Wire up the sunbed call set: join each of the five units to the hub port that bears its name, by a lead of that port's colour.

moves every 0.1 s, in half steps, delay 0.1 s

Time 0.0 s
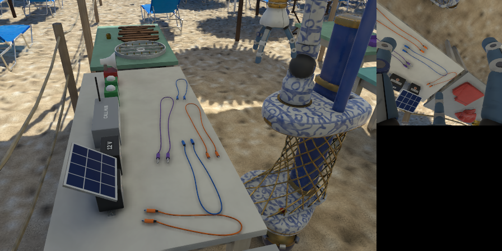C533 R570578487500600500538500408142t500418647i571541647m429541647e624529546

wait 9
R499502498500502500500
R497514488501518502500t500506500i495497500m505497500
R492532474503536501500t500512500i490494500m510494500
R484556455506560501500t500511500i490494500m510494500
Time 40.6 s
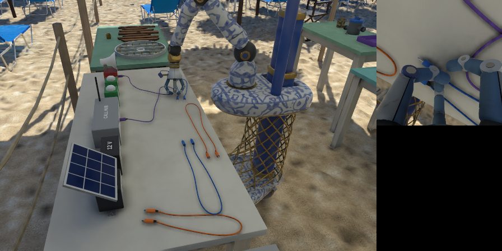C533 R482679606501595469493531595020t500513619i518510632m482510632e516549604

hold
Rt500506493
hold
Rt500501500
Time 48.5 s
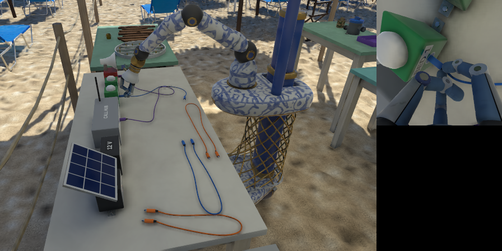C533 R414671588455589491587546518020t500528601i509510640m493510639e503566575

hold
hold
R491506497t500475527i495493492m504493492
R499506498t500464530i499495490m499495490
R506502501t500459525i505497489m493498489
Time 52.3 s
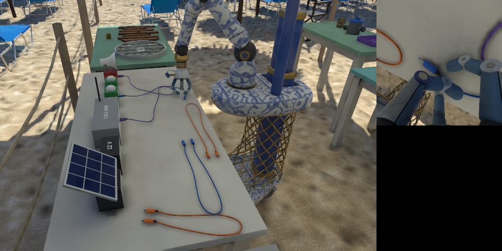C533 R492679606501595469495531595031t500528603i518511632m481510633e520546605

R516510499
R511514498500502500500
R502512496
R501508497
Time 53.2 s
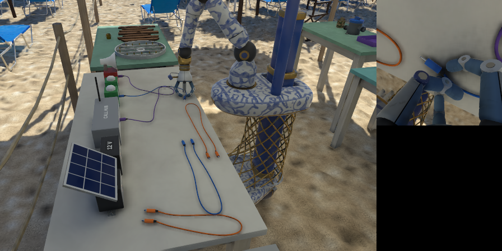C533 R495682605500595468499532595031t500528603i518511632m481510633e520547608

Ri490494502m510494501
Ri488493497m512494499
Ri487493494m512493496
Ri485493493m514494494
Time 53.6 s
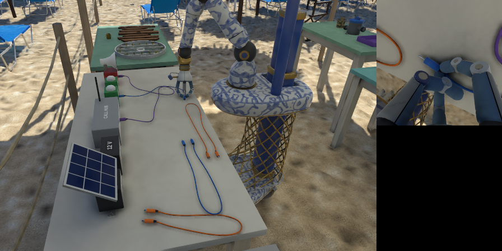C533 R495682605500595468499532595016t500528603i509504636m491504636e520547608

Rt500500499i485496492m514496493
Ri486498492
Ri486499492
Rt500500501
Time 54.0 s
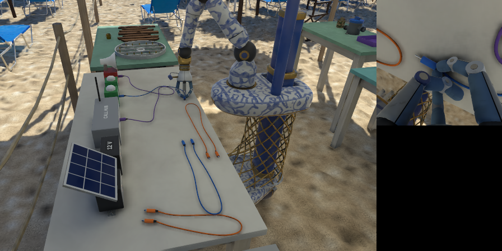C533 R495682605500595468499532595013t500528602i508500636m492500638e520547608

Rm514498492
hold
hold
R497478495
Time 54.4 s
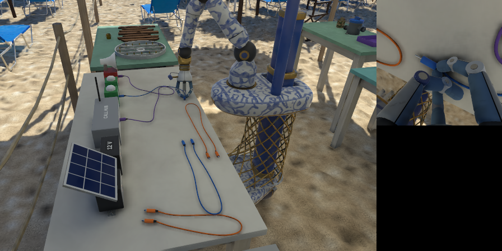C533 R495682605500595468499532595013t500528603i508500637m492500638e520547608

R487454487500504500500
R465438466500522500500
R440438444499544498500
R426454429497562499500
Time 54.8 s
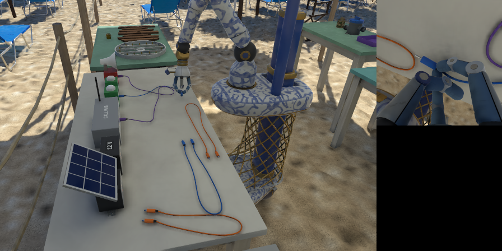C533 R490672600497595469509532594013t500528603i508500637m492500638e525542603

R418474425498572501500
R415490424497576502500
R414500423498578504500
R413508424498578504500
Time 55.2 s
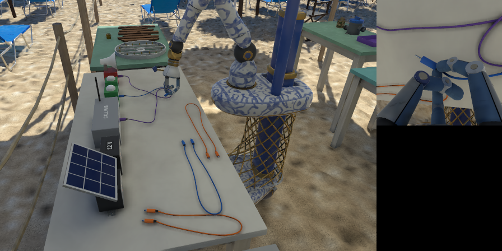C533 R472668584481595473555533577013t500528603i508500637m492500638e528540592

R409512426498578504500
R405516427499574503500
R403518428501566504500
R402522433501554504500
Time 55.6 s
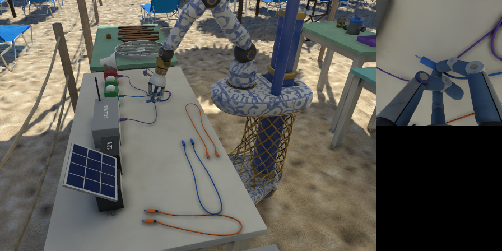C533 R452670569469594487587533536013t500528603i507500637m492500638e523546574

R404524444501540504500
R424520462499522503500
R448516480
R472508495
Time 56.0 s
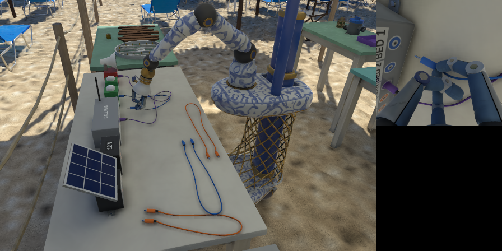C533 R435675558466594495593534514013t500528603i507500637m492500638e517561554

hold
R498500501501500502500
hold
hold
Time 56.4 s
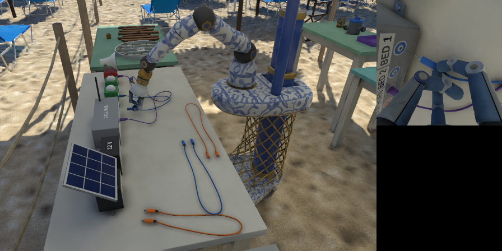C533 R432675558465594495593535514013t500528603i507500637m492500638e516564553

R493498497499498498500
R486496497499498496500
R481496496501498494500
R479496495
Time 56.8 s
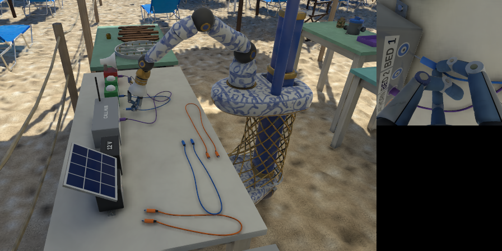C533 R430675557467594495593533515013t500528603i507500637m492500638e515565553

R482498495499498498500
R484498498
R487500499
R491500497
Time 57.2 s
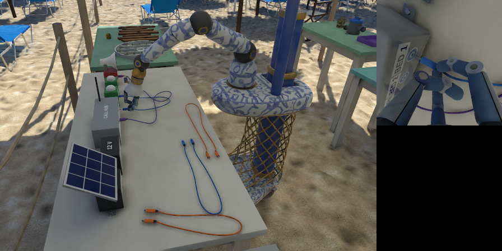C533 R427675557469595494593532516013t500528603i507500637m492500638e513568552

R493498497501500502500
R494496499499500506500
R496494498498500511500
R496492498497500517500
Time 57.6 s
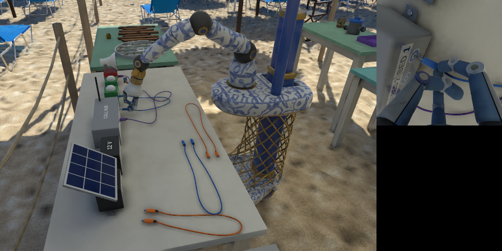C533 R426675556467594494593534516013t500528603i508502638m492503639e512569552

R496492498496500519500
R496490501497500517500
R496492501498500511500
hold
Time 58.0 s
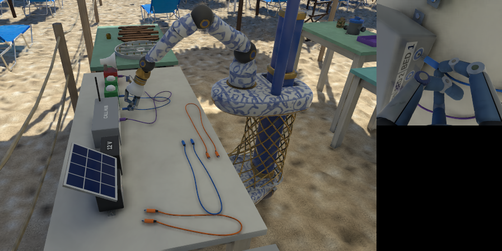C533 R426673556456590492588545515015t500528603i508503638m492504639e514564556

hold
hold
R492498498
R489498498
Rt500500499
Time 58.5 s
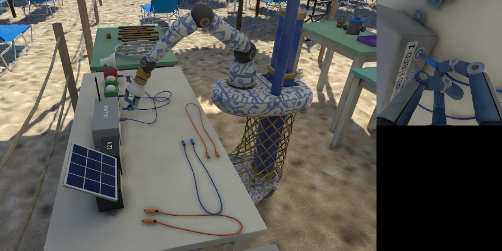C533 R426673556455589492588545515015t500528603i508504638m492505640e514563557

hold
Rt500500499i486493490m514492490
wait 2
R500498500t500500501
R508498502
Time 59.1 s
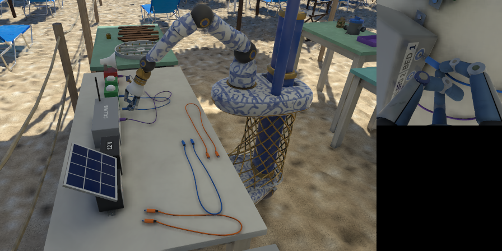C533 R425673556456589492588545515016t500528602i508505638m492506640e514563557

R519498504
R526498507
R519500504
R507500503
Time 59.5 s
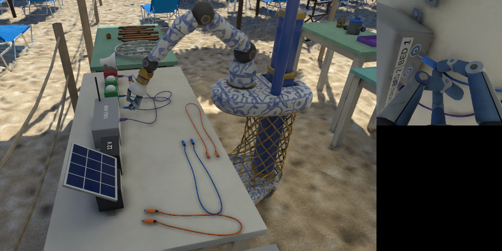C533 R429673557455589492587546515013t500528603i508500637m492501639e515560559

hold
hold
R499502498502504499500
R496502498502510499500
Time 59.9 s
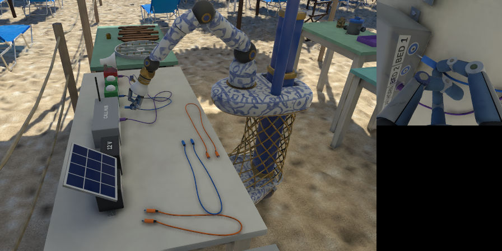C533 R430673557455589492588546515013t500528603i508500637m492500639e515559559

R493502497502510499500
R492500498500508500500
R489500498
R488500496
